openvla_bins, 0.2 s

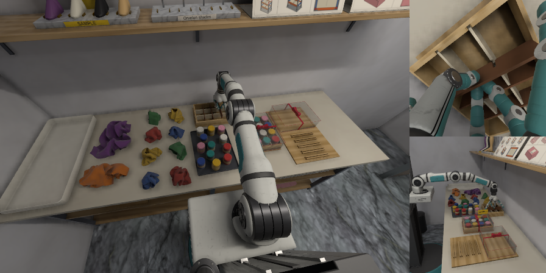R 111 -217 1114, 0 54 84, -98 15 -9, 3, tips 0 -9 147, 101 -33 138, 6 8 147, -7 7 147, -102 -33 138. Base. Camera 853, 0 -59 -81

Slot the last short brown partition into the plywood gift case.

127 132 135 128 128 128 0 128 128 128 128 128 128 128 128 128 128 128 128 128 128 128 128 128 128
